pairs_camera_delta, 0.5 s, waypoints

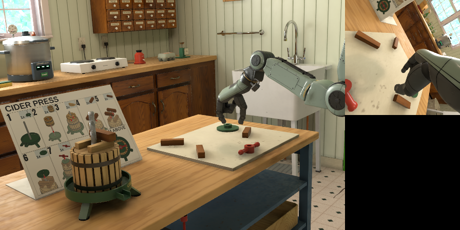R 228 18 1558, 14 88 45, -93 -4 36, 28, tips 20 23 149, 20 89 150, 8 52 89, -13 48 80. Base. Camera 482, -5 -97 -23

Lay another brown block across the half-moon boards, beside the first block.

position x=+64 y=+13 z=+70 rotation rx=+3.7 ry=-2.3 rz=-2.2 grip=+1 thumb thumb_x=+0 thumb_y=-1 thumb_z=+0 index index_x=+0 index_y=-1 index_z=+0 middle middle_x=-1 middle_y=+0 middle_z=+0 ring ring_x=+0 ring_y=+0 ring_z=+1
